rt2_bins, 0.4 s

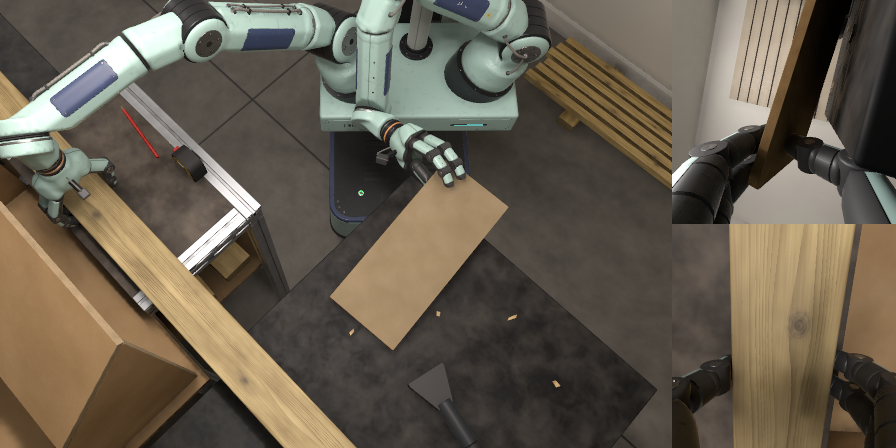R 473 -745 964, 0 0 -100, 71 -71 0, 88, tips 0 -58 177, 15 53 178, -15 53 178. L 443 30 979, 76 57 30, 38 -1 -93, 3, tips 0 11 175, 15 -11 178, -15 -19 180. Camera 961 -200 2164, -34 -1 -94, 0 100 -1

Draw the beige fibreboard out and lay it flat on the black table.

0 128 128 128 128 128 128 131 128 128 128 128 128 128 128 128 128 132 123 112 129 165 133 255 128 128 128 128 128 128 128 128 128
